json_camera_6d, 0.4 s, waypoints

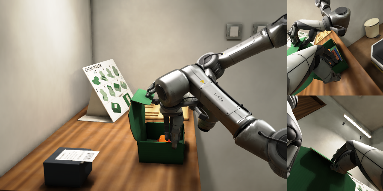R 27 9 1150, -94 29 18, -32 -93 -17, 7, tips 17 40 135, 24 62 136, 7 64 136, -11 61 132. L 103 149 1029, -1 97 23, -10 23 -97, 39, tips 14 -23 134, 25 -78 135, 7 -78 135, -11 -79 131. Base. Camera 463, -1 -98 -22
{"right": {"position": [0.027, 0.009, 1.150], "rotation": [-0.123, 0.218, -0.968, -0.319, -0.932, -0.169], "gripper": 0.007, "thumb": [0.017, 0.040, 0.135], "index": [0.024, 0.062, 0.136], "middle": [0.007, 0.064, 0.136], "ring": [-0.011, 0.061, 0.132]}, "left": {"position": [0.103, 0.149, 1.029], "rotation": [0.995, 0.030, -0.096, -0.100, 0.232, -0.968], "gripper": 0.039, "thumb": [0.014, -0.023, 0.134], "index": [0.025, -0.078, 0.135], "middle": [0.007, -0.078, 0.135], "ring": [-0.011, -0.079, 0.131]}, "base": [0.000, 0.000, 0.000]}

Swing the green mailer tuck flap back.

{"right": {"position": [0.025, 0.012, 1.150], "rotation": [-0.122, 0.219, -0.968, -0.331, -0.928, -0.168], "gripper": 0.022, "thumb": [0.016, 0.031, 0.133], "index": [0.024, 0.071, 0.135], "middle": [0.007, 0.072, 0.134], "ring": [-0.011, 0.072, 0.131]}, "left": {"position": [0.103, 0.158, 1.030], "rotation": [0.995, 0.016, -0.097, -0.098, 0.215, -0.972], "gripper": 0.046, "thumb": [0.014, -0.023, 0.134], "index": [0.025, -0.078, 0.135], "middle": [0.007, -0.092, 0.139], "ring": [-0.011, -0.079, 0.131]}, "base": [0.000, 0.000, 0.000]}
